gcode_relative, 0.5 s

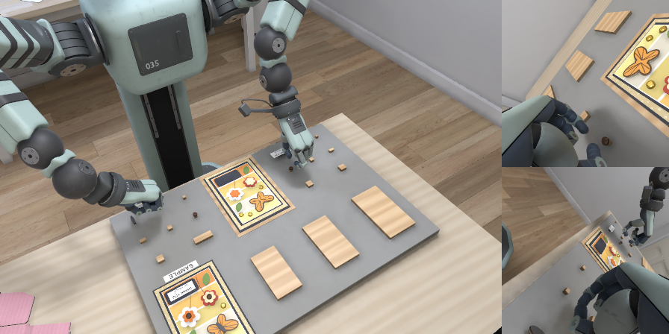R 440 -195 848, 0 0 -100, 0 100 0, 0, tips 14 33 90, 16 42 91, 6 36 59, -8 35 52. L 489 142 846, -1 0 -100, -100 0 1, 8, tips 15 -24 90, 15 -53 91, 5 -36 62, -8 -34 55. Base. Camera 1006 -243 1516, -61 32 -73, 51 86 -5

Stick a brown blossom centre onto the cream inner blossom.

T1 G91 G1 X-8.2 Y-31.9 Z-1.6 A0.0 B0.1 C-1.3 S5.1
T1 M100 (thumb) -0.4 -6.3 0.2
T1 M100 (index) -1.0 10.2 0.5
T1 M100 (middle) -0.1 -0.2 4.1
T1 M100 (ring) 0.0 -1.2 3.6
T2 G91 G1 X0.0 Y0.0 Z0.0 A0.0 B0.0 C0.0 S7.5
T2 M100 (index) -1.0 -1.3 0.1
